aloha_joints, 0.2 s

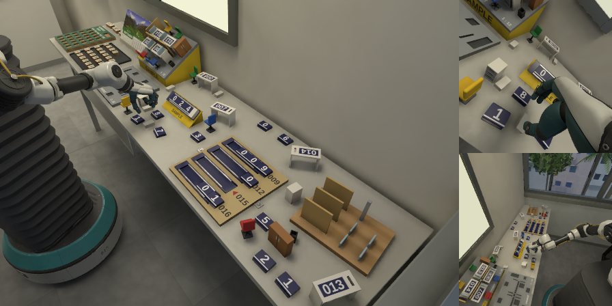R joints -26 44 101 17 -39 38, 336 -459 78, 1 -1 -100, 96 -27 2, 46, tips 15 16 124, 23 77 125, 6 77 125, -10 40 66, -21 39 59. Torso joints 458. Base. Camera -393 -1245 754, 64 36 -68, 47 -88 -1
[-0.459, 0.767, 1.770, 0.304, -0.683, 0.658, 0.47, 0.015, 0.016, 0.124, 0.023, 0.077, 0.125, 0.006, 0.077, 0.125, -0.010, 0.040, 0.066, -0.021, 0.039, 0.059, 0.458, 0.000, 0.000, 0.000]

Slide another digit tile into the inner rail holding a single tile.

[-0.460, 0.770, 1.768, 0.308, -0.678, 0.659, 0.48, 0.016, 0.016, 0.124, 0.023, 0.077, 0.125, 0.006, 0.077, 0.125, -0.010, 0.040, 0.066, -0.021, 0.039, 0.059, 0.458, 0.001, 0.004, 0.003]
